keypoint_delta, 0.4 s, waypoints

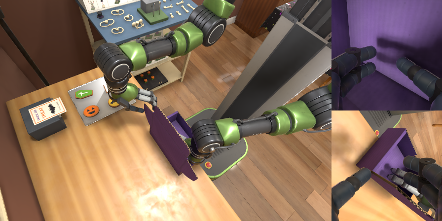R -8 559 339, 64 77 3, 77 -64 3, 41, tips 0 -29 145, 12 29 147, -12 29 146. L 111 677 237, -39 83 40, 49 56 -66, 25, tips 0 21 145, 12 -21 147, -12 -21 147. Base. Camera 1486, 9 86 51, 99 -11 0

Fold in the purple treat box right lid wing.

R568506522494497447479503408i500500500m500500500 L503511500517519478484482523t500534503i500500500m500500500 B500500500
